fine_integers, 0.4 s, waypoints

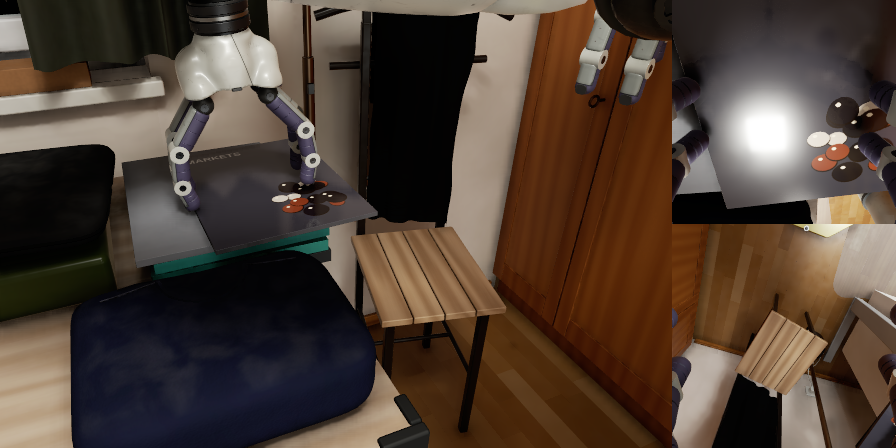R 449 129 1027, 0 0 -100, -69 72 0, 202, tips 29 -117 235, 29 116 235, -29 116 235, -29 -116 235. L 460 720 839, 3 -6 -100, 36 -93 7, 164, tips 29 95 234, 29 -94 235, -29 -95 235, -29 95 234. Camera -339 551 1238, 85 2 -52, 3 -100 0
44906,12919,102700,11723,-29142,4,20170,2945,-11659,23465,2948,11635,23473,-2948,11635,23473,-2948,-11635,23473,46023,71984,83880,30253,5619,246,16363,2948,9500,23425,2948,-9422,23463,-2948,-9475,23478,-2948,9490,23436

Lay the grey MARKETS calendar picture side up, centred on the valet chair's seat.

44903,12900,102715,11719,-29141,-4,20170,2945,-11659,23465,2948,11634,23473,-2948,11634,23473,-2948,-11634,23473,46008,72061,86019,30089,5730,235,16393,2948,9495,23425,2948,-9485,23394,-2948,-9528,23489,-2948,9431,23432
